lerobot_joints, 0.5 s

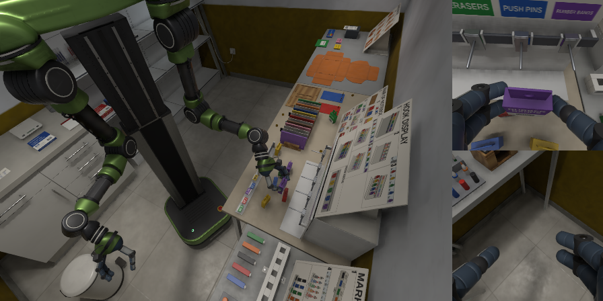R joints 46 -17 114 52 -85 50, 430 -400 195, 60 -22 -77, -34 -94 1, 64, tips 0 -41 145, 12 40 146, -12 40 146. L joints 17 -9 103 47 -59 62, 564 300 186, 67 22 -71, 31 -95 0, 44, tips 0 31 145, 12 -31 146, -12 -30 146. Torso joints 811. Base. Camera 829 -101 996, -55 32 -77, 61 78 -12
{"right_j1.pos": 45.7, "right_j2.pos": -16.6, "right_j3.pos": 113.7, "right_j4.pos": 52.4, "right_j5.pos": -85.0, "right_j6.pos": 50.1, "right_grip.pos": 51, "right_thumb_x.pos": 0.0, "right_thumb_y.pos": -41.1, "right_thumb_z.pos": 145.2, "right_index_x.pos": 11.5, "right_index_y.pos": 40.0, "right_index_z.pos": 146.3, "right_middle_x.pos": -11.5, "right_middle_y.pos": 40.0, "right_middle_z.pos": 146.3, "left_j1.pos": 17.1, "left_j2.pos": -8.6, "left_j3.pos": 102.9, "left_j4.pos": 47.0, "left_j5.pos": -59.3, "left_j6.pos": 62.1, "left_grip.pos": 35, "left_thumb_x.pos": 0.0, "left_thumb_y.pos": 30.9, "left_thumb_z.pos": 144.7, "left_index_x.pos": 11.5, "left_index_y.pos": -30.5, "left_index_z.pos": 146.2, "left_middle_x.pos": -11.5, "left_middle_y.pos": -30.3, "left_middle_z.pos": 146.5, "t1.pos": 810.9, "forward.pos": 0.0, "left.pos": 0.0, "turn_left.pos": 0.0}

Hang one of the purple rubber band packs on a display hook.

{"right_j1.pos": 45.7, "right_j2.pos": -16.6, "right_j3.pos": 113.6, "right_j4.pos": 52.4, "right_j5.pos": -85.0, "right_j6.pos": 50.1, "right_grip.pos": 51, "right_thumb_x.pos": 0.0, "right_thumb_y.pos": -41.4, "right_thumb_z.pos": 145.3, "right_index_x.pos": 11.5, "right_index_y.pos": 40.4, "right_index_z.pos": 146.3, "right_middle_x.pos": -11.5, "right_middle_y.pos": 40.4, "right_middle_z.pos": 146.3, "left_j1.pos": 3.4, "left_j2.pos": -2.4, "left_j3.pos": 89.0, "left_j4.pos": 41.2, "left_j5.pos": -41.4, "left_j6.pos": 71.5, "left_grip.pos": 23, "left_thumb_x.pos": 0.0, "left_thumb_y.pos": 15.7, "left_thumb_z.pos": 141.1, "left_index_x.pos": 11.5, "left_index_y.pos": -18.3, "left_index_z.pos": 143.1, "left_middle_x.pos": -11.5, "left_middle_y.pos": -17.1, "left_middle_z.pos": 143.2, "t1.pos": 810.9, "forward.pos": 0.0, "left.pos": 0.0, "turn_left.pos": 0.0}
